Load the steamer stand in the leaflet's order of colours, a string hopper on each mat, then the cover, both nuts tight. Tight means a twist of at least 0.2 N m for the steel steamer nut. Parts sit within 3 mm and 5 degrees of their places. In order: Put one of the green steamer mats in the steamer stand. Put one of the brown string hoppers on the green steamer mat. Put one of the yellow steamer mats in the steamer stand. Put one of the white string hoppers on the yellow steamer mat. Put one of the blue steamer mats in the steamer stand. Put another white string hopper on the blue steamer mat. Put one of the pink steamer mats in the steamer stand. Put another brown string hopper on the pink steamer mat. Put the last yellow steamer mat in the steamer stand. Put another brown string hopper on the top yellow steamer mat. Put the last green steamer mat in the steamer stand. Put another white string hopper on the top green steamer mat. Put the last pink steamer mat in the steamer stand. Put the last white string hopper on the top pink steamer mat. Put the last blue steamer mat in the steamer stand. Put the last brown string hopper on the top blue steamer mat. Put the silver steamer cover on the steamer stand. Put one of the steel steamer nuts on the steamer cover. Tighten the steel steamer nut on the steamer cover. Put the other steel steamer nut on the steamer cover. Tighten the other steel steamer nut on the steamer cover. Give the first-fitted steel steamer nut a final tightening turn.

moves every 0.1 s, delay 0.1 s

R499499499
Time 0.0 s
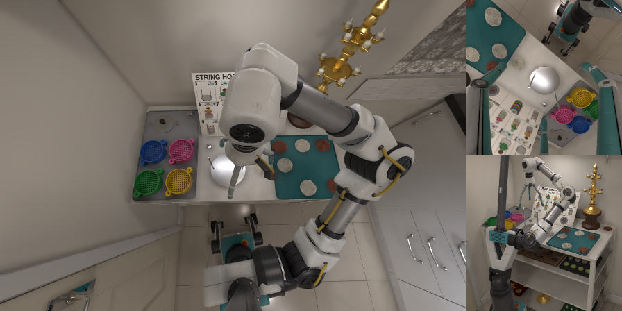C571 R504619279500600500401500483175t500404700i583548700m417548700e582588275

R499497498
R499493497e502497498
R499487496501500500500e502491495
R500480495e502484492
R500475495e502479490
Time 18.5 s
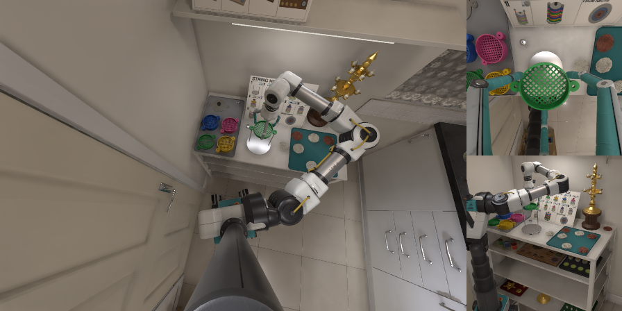C571 R540699358500600501574500433105t500443699i551530700m448530700e616635312

hold
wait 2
R498500499500501500500
R498502499
R498505499m535482496
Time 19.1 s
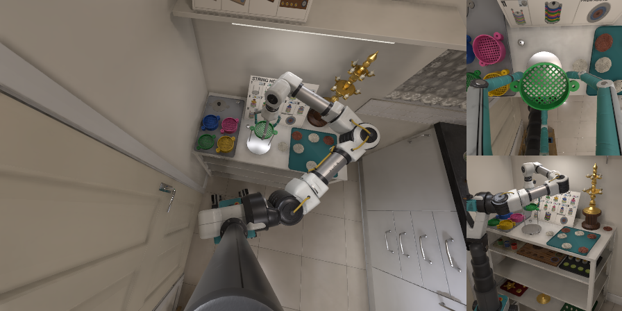C571 R541699358500600500574500433105t500443699i551530700m448530700e616635312

R498506499
R499506499
R499506499
R499505499
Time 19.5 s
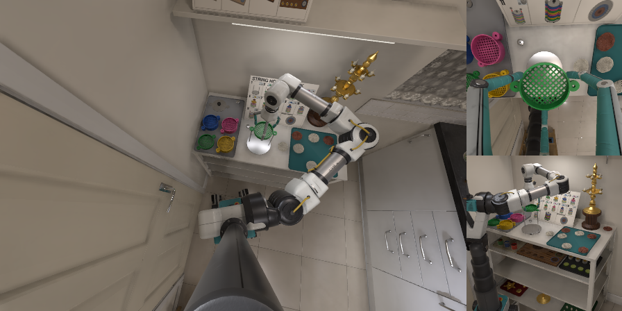C571 R541702358500600500574500432105t500443699i551530700m449531700e616636312

R499505499
R499503499
hold
R499500498
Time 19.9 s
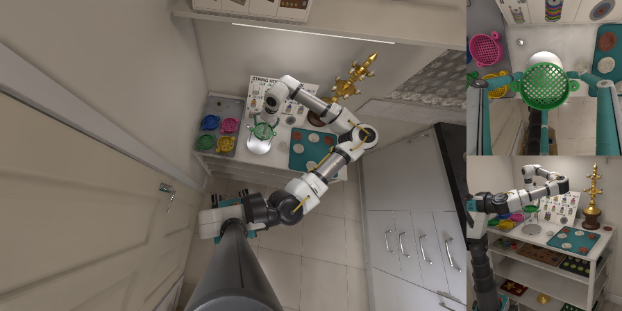C571 R541703358500600500574500432105t500443699i551530700m449531700e616637312

hold
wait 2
R499506499
R499515499
R499528499
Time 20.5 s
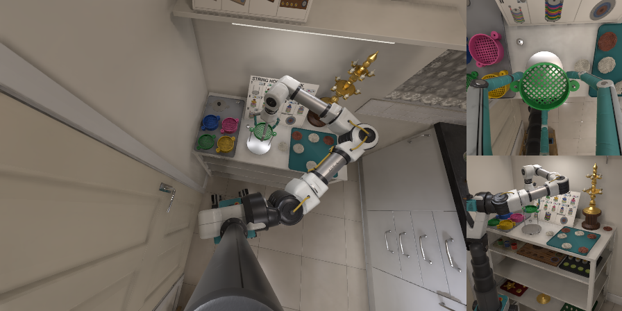C571 R541704358500600500574500432105t500443699i551530700m449531700e616637312

R499538499
R499544498
R499547498e503514499
R499547498
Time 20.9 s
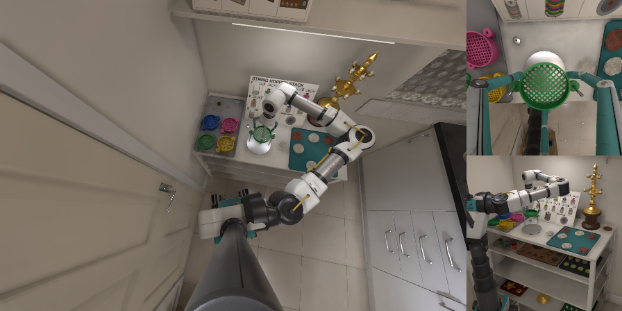C571 R541715358500600500574500432105t500443699i551530700m449531700e617641312

R499547499
R499547499t500523499i465483495
R499546499
R499540498
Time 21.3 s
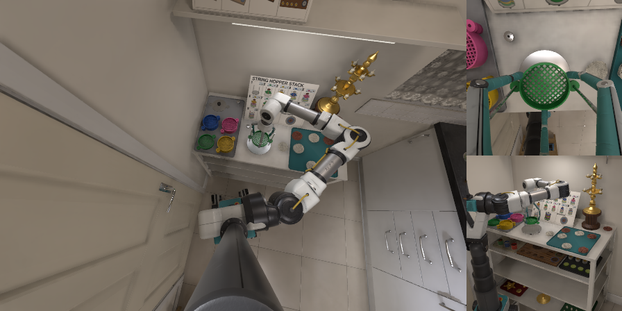C571 R541731358501600500574500432105t500443699i551530700m449531700e616646313

R499532498
R499523498
R500515498
R499508499
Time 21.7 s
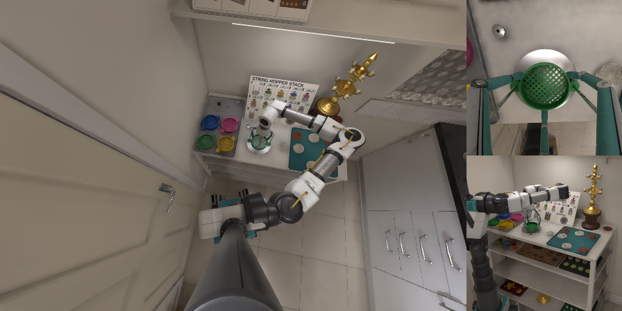C571 R541743358501600500574500432105t500443699i551530700m448531700e615650314

Rt500517499i473487497m527486497
Rt500506500i491495500m509495500
Rt500499500i501500500m499500500
Rt500499500i501500500m499500500
Rt500498500i501501500m499501500
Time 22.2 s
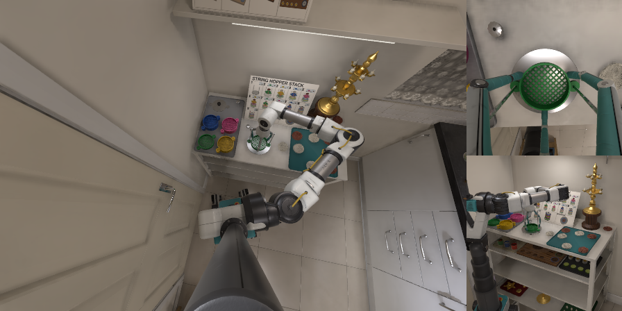C571 R541745358500600500574500432108t500442699i552531700m447532700e615651315

Rt500498500i501501500m499501500
Rt500493500i504502500m496502500
Rt500494500
Rt500497500i502500500m498500500
Rm501499500
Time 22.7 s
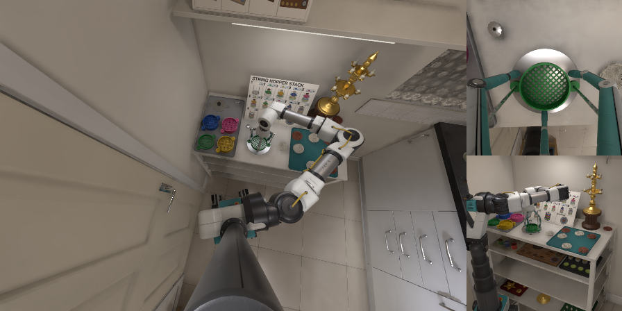C571 R541745358500600500574500432118t500435699i556533700m444533700e615651315

hold
Rm501499500
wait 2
R500491499
R500481499e505491495
R500469499
R500459498
R499447498
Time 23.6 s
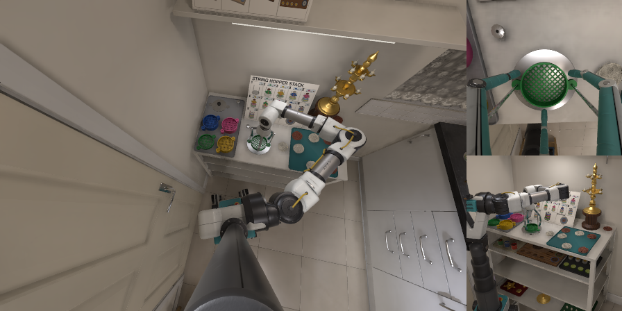C571 R541740358500600500574500432118t500435699i556533700m444533700e616648314

R499437498
R499430499
R499427499e501477495
R501428499499501500500e501478495
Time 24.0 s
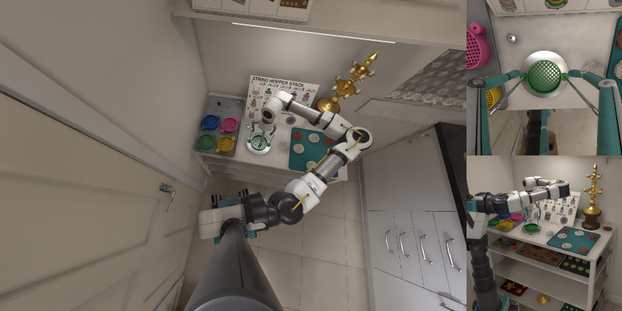C571 R541722358500600501574500432118t500435699i556533700m444533700e617643312

R505433500499502500500t500504500i498499500m502499500e501478494
R518447503499505500500t500510500i493496500m507496500
R534463506500508500500t500513500i490494500m510494500
R550481509500511500500t500513500i490494500m510494500
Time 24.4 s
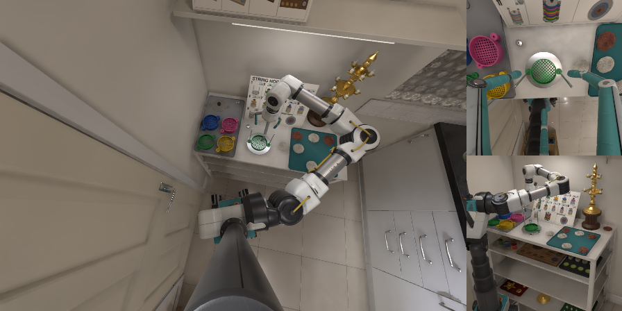C571 R542703358500600500573500431114t500438699i555532700m445532700e618636310

R562495511500513500500t500506500i491495500m509495500
R567508513500514499500t500504500i496498500m504498500
R568518514500514499500t500503500i497498500m503498500
R565527513500514499500t500510499i490494499m510494499
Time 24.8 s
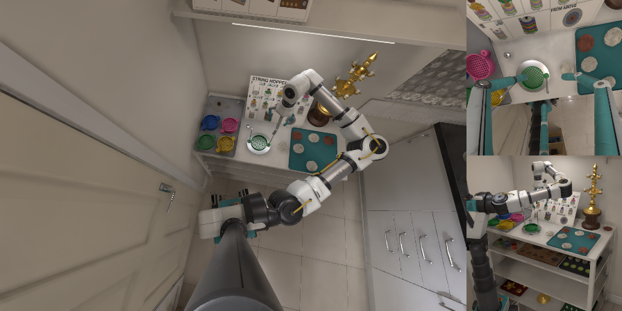C571 R561698362499600500562501422085t500452699i542524700m458524700e625639301

R562534512500513499500t500502500i497498500m503498500
R557541510500513499500t500497500i502501500m498501500
R553546510501512499500t500495501
R551550509501511499500
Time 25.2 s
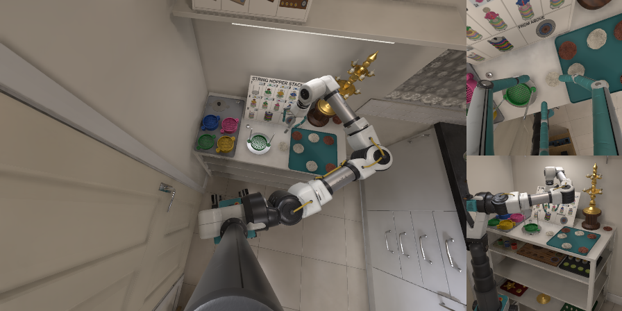C571 R579706366499600500551500414073t500457699i537521699m463521699e630645293

R550552509501511500500e508511486
R548553509500510500500e506510490
R546552508501510500500e504508495
R538549507501508499500
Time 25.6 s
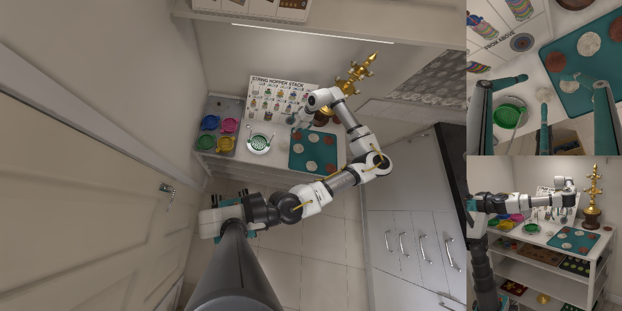C571 R598725371499600499538500408081t500453700i541523699m459523699e632649288

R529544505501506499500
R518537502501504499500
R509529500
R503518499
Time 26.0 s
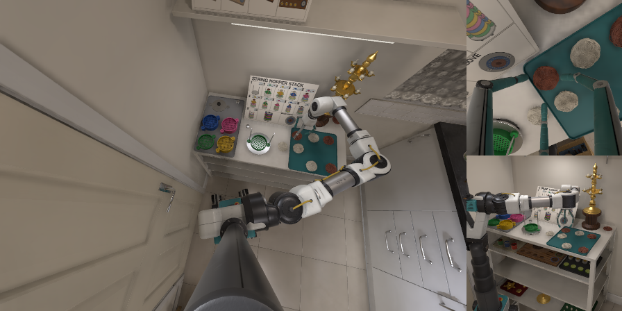C571 R609740373499600499531500405081t500453700i541523699m459523699e632651288

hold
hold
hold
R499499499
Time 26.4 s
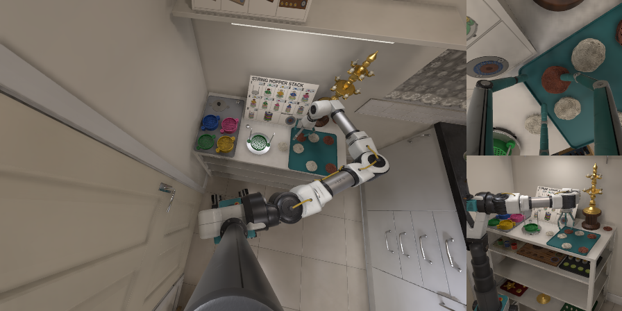C571 R610745373500600500530500405081t500453700i541523699m459523699e632652288

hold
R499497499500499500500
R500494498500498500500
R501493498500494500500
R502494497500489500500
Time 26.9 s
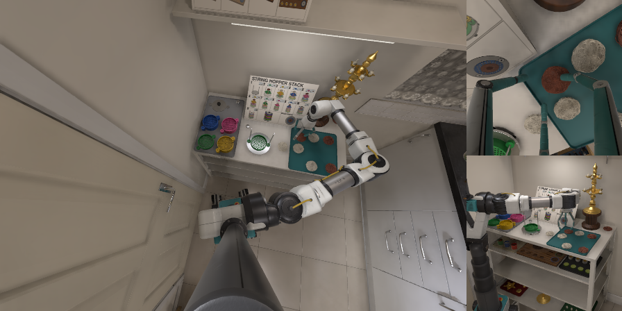C571 R610745373500600500531500405081t500453700i541523699m459523699e632652288

R503496497500484500500
R504497497500481500500
R505498497500479500500
R505499496500477500500
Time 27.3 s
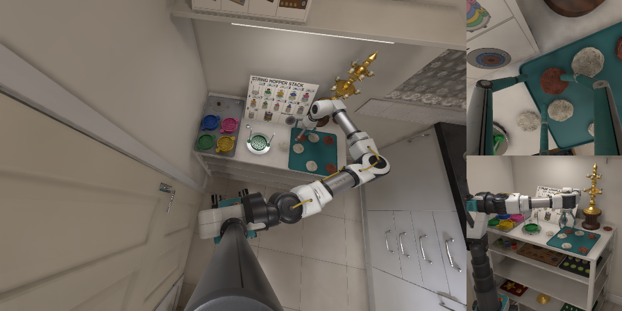C571 R611744372500600500548500412081t500453700i541523699m459523699e632652287

R506499496500477500500
R506499495500476500500
R506499496500476500500
R505499496500476500500
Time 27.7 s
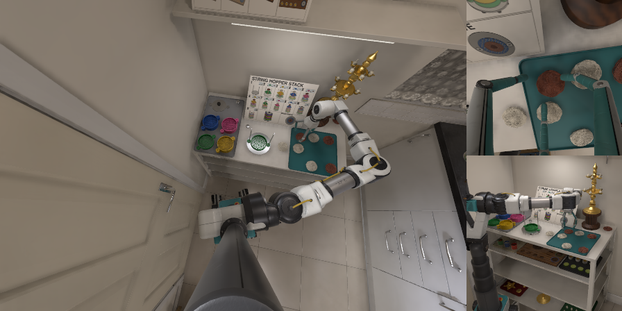C571 R613744372500600500569500428081t500453700i541523699m459523699e633653286

R505498496500477500500
R505498496500477500500
R505498496501478500500
R505499496501479500500
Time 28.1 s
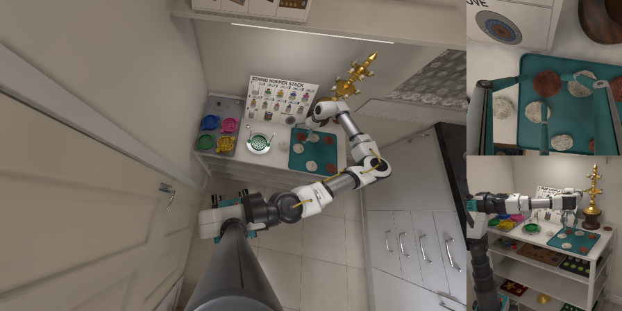C571 R615744371500600500585500448081t500453700i541523699m459523699e633653285

R504500496500482500500
R502502497500486500500
R501503498500491500500
hold
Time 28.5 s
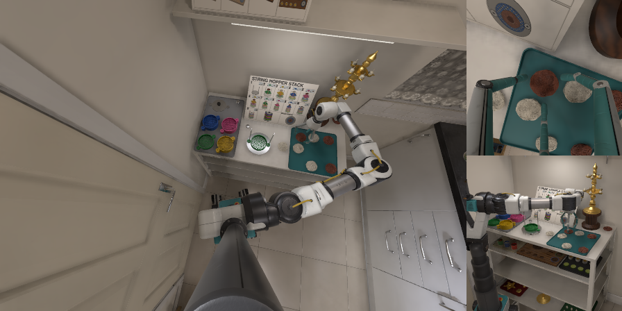C571 R617745370500600500593500464081t500453700i541523699m459523699e634653284

hold
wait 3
R499500498
R499502499
R499504499
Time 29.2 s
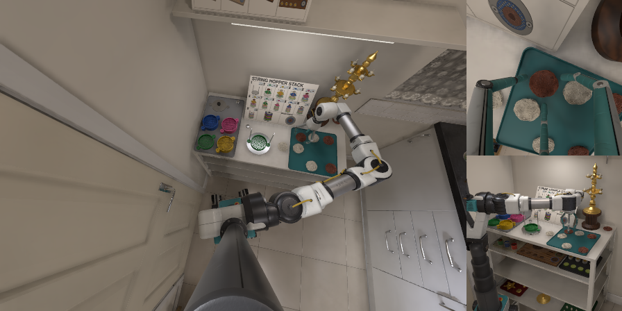C571 R617746370500600500595500468081t500453700i541523699m459523699e634653284

R498505499
R498505499
R499505498
R499505498
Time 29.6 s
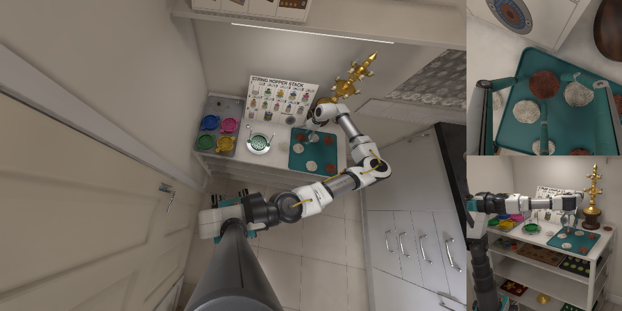C571 R617747370500600500595500468081t500453700i541523699m459523699e634654284

R499505499
R499505499
R499505499
R499505498
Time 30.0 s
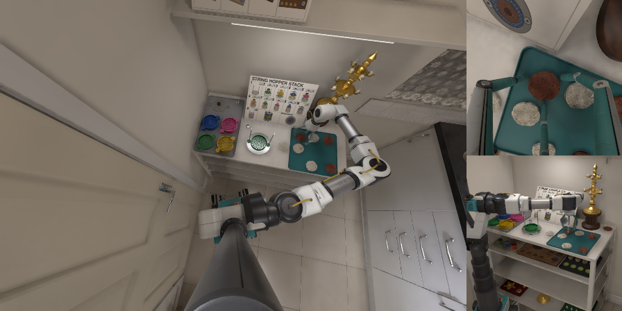C571 R617750370500600500595500468081t500453700i541523699m459523699e633654285

R499498499
R499498499
hold
Ri500500501
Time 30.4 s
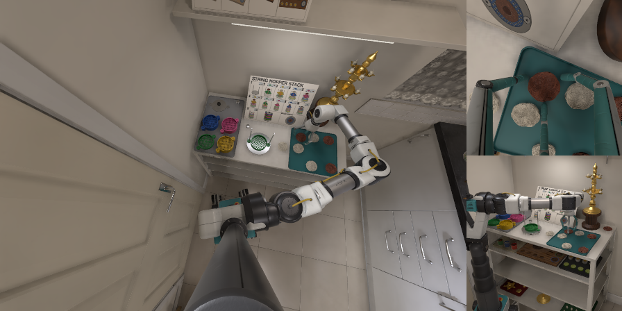C571 R617750370500600500595500468081t500453700i541523699m459523699e633654285

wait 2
Rt500501500i499499500m501500500
R499499498t500505500i496497500m504498500
hold
Rt500505500i496497500m504497500
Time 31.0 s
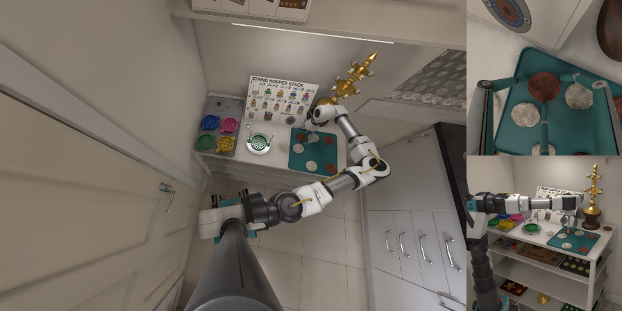C571 R617750370500600500595500468076t500457700i539522700m461522699e633654285

Rt500504500i495498500m504497500
Ri495498499m504497499
Rt500507499i490494499m509495499
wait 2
R499491499
R498482499
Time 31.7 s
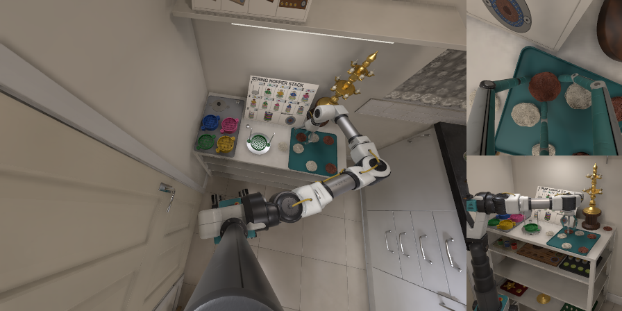C571 R617750370500600500595500468069t500460699i536521700m464521699e634654285

R493467498
R486455497500502500500
R476447495500503500500
R467444494500505500500
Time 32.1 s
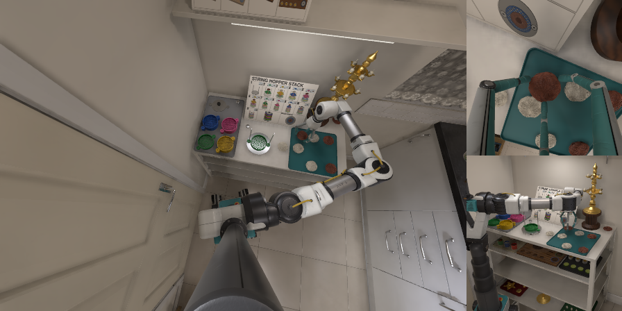C571 R615740370500600500594500467069t500460699i536521700m464521699e634653283

R461443493500506500500
R458442492499506500500
R457442492499507500500
R455444492499507500500
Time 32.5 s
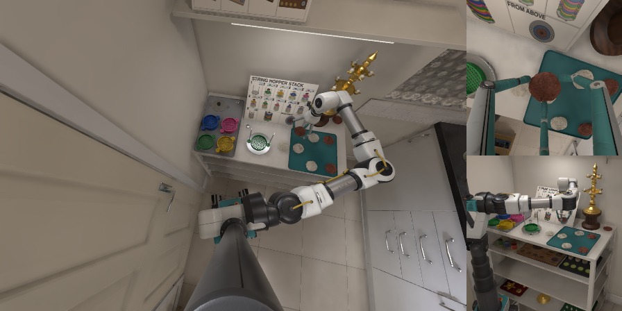C571 R603722368500600500592501461069t500460699i536521700m464521699e634651283

R452448491499507500500
R448452491500508500500e491486519
R443459490500509500500e489485521
R439466489500509500500
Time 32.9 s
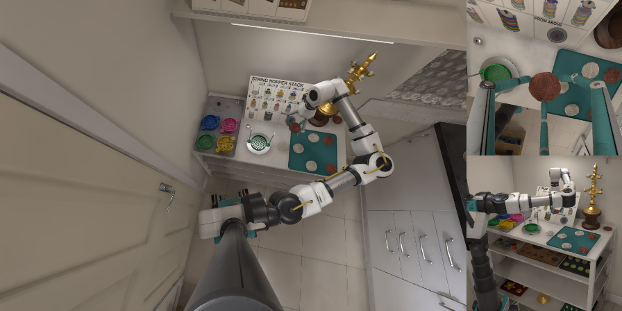C571 R587706365500600500588500453069t500460699i536521700m464521699e632648288

R435476488499510500500
R433483488499510500500
R431490488499511500500
R431495488500511500500
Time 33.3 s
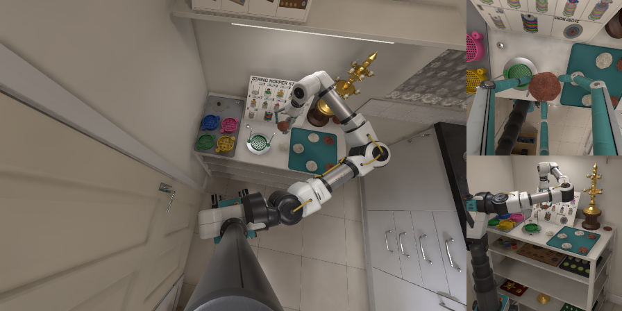C571 R567698362500600500583500444069t500460699i536521700m464521699e627643297

R434500488500510500500e477489531
R440503489500509500500
R455507491500507501500
R470510494500505501500
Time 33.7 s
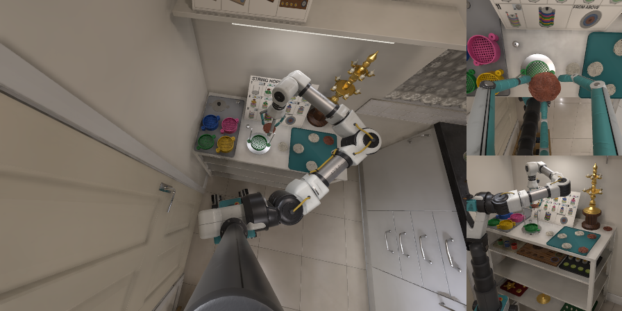C571 R547698359501600500576499435069t500460699i536521700m464521699e619639308

R485509496
hold
hold
hold
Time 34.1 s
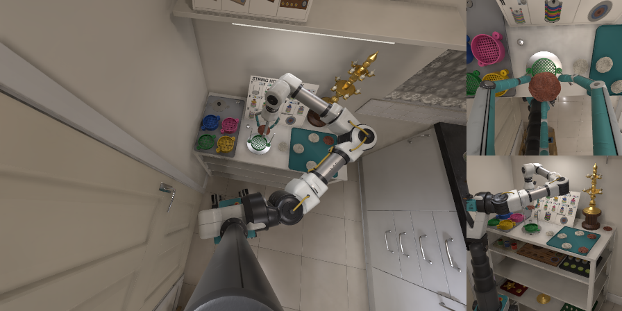C571 R541701358500600500574500433069t500460699i536521700m464521699e616639312

hold
R499506499
R498514499
R498528499
R498538499
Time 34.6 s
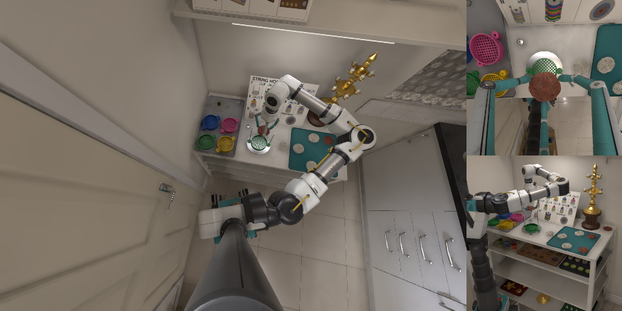C571 R541704358500600500574500433069t500460699i536521700m464521699e617640312

R499547499i492494498
R499550499
R499552499e504516498
R499552498e502515499
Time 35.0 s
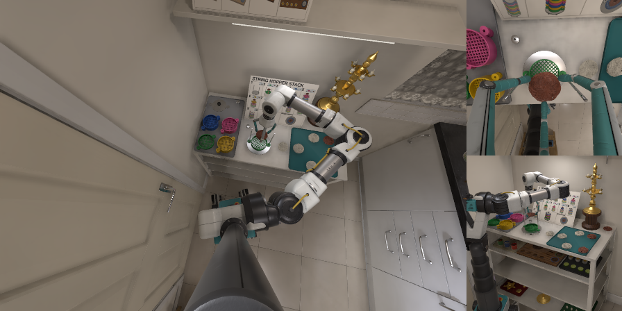C571 R541719358500600500574500433069t500460699i536520699m464521699e617645313

R499551498
R499548499
R499540499
R499530499
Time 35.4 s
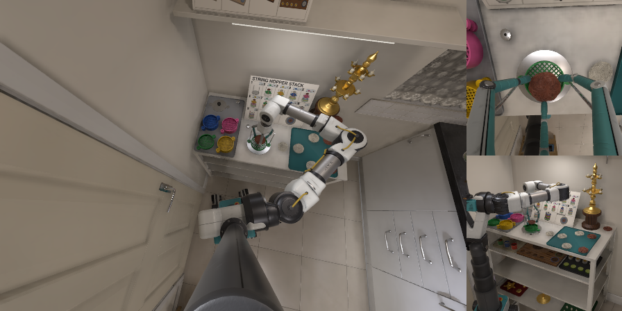C571 R541736358500600500574500433069t500460699i536520699m464521699e617649313

R499521498
R499514498
hold
R500503499t500505499i494496499m506497499
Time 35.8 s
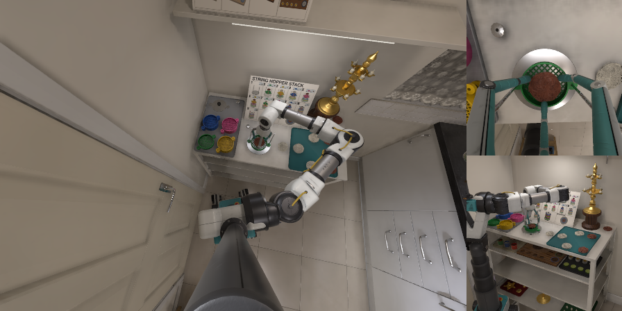C571 R541743358500600500574500433069t500460699i536520699m464521699e616653314

Rt500502500i498499500m502499500
Rt500499500i501500500m499500500
R499499499t500498500i501500500m499500500
Rt500498500i502501500m498501500
Rt500498500i502501500m498501500
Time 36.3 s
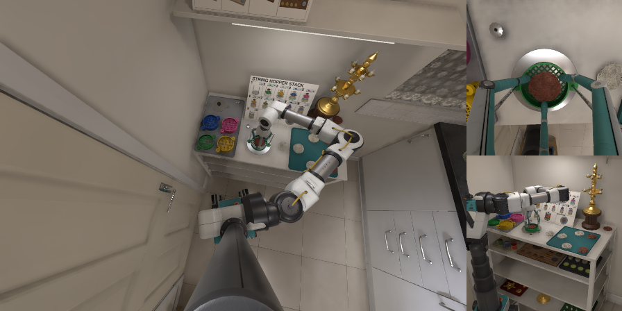C571 R541744358500600500574500433072t500458700i538521699m463521699e616653314

hold
Ri502501500
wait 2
R499491499
R499483499i502502500m499501500
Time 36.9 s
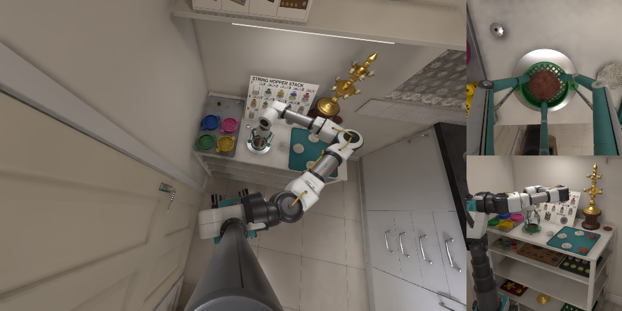C571 R541744358500600500574500433075t500457700i539521699m462522699e616653314

R499470499t500499500i501501500
R499460499i499500500
R499448499e504483495
R499438499e503479496
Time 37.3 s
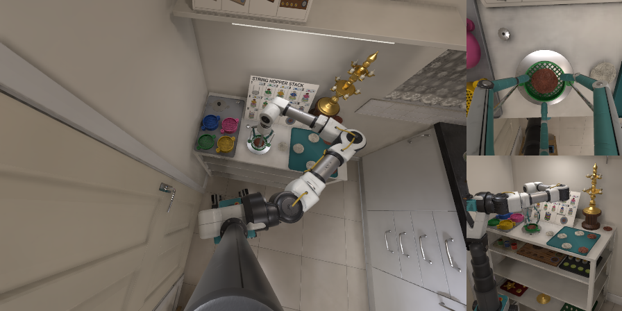C571 R541735358500600500574500433077t500456699i540523699m461523699e617651313

R499430499e501477496
R499428498i499500500e500478497
R497429498500499500500e496478500
R492434498500497500500t500497500i502501500m498501500e495478502
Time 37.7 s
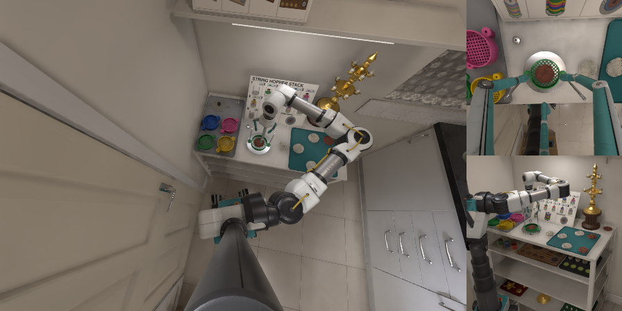C571 R541713358500600500574501433077t500456699i539523699m461523699e617644312

R481447497500492499500t500491500i507504500m493504500
R470462497500487499500t500486500i512507500m488507500
R459477496499482499500t500484500i514508500m486508500
R451486496499478500500t500487500i511507500m488507500
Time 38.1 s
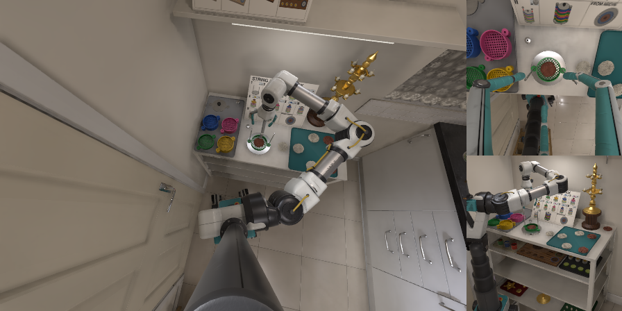C571 R535697358500600501580500440100t500443700i549528700m452528700e613637315

R446494496500476500500t500493500m493504500
R445500496500475500500
R444508495500475500500i501500500
R445517495500475500500e463503526
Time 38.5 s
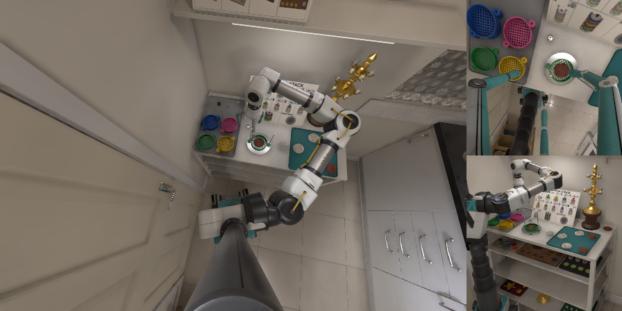C571 R519695357500600500593499463120t500434700i557533700m443533700e602634325

R446529495500476501500e464508524
R448540496500477501500e464514523
R452549496500479501500e466519521
R455555496501480501500e467525520
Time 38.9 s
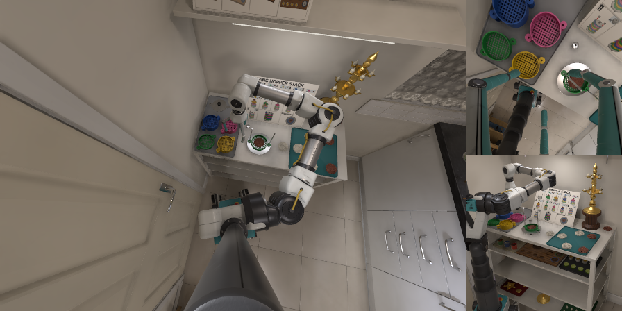C571 R502705355500600499599499489120t500434700i557533700m443533700e589635334

R459558496501482501500e468527517
R463558496501483501500
R470553496501487500500
R478547497500490500500
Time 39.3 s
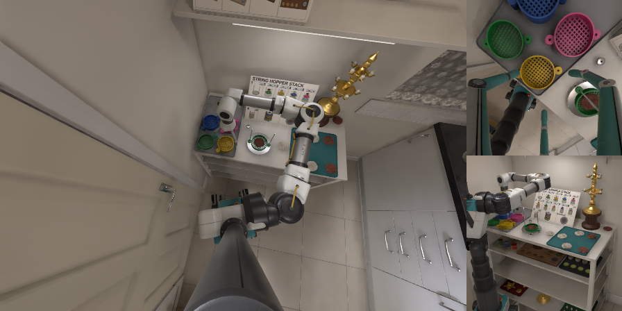C571 R489724355500600500600500510120t500434700i557533700m443533700e577643340

R486538498
R492531498500496501500
R496519499
hold
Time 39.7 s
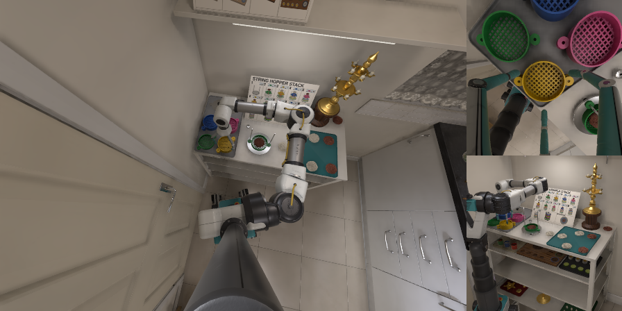C571 R485736354500600499599500517120t500434700i557533700m443533700e571650342

R499502499501500500500
hold
hold
hold
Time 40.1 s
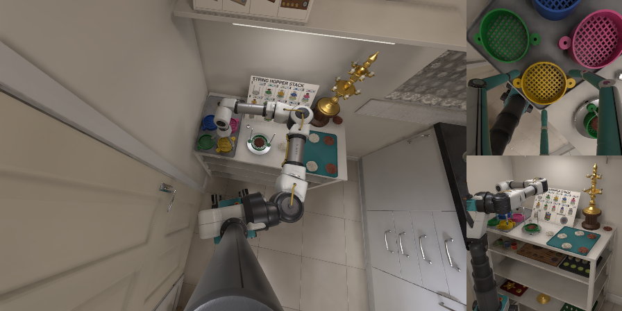C571 R485738354500600500598500517120t500434700i557533700m443533700e571652342

R499500499
R499502498
R499504498
R499505498
R499505499
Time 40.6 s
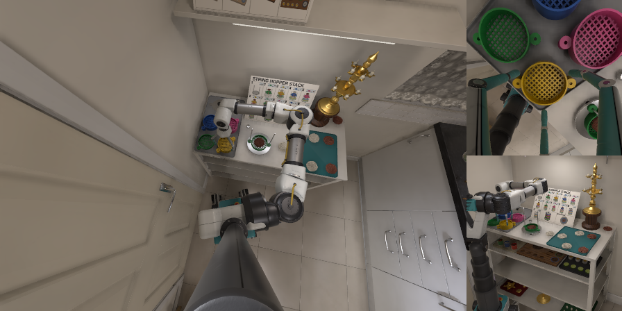C571 R484739354500600500599500517120t500434700i557533700m443533700e571652342

R500506499
R500506499
R500506499
R499505499
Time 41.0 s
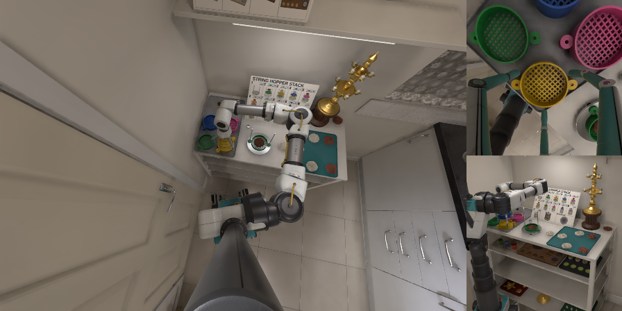C571 R485741354500600500599500517120t500434700i557533700m443533700e571653342

R499505499
R499504499
hold
hold
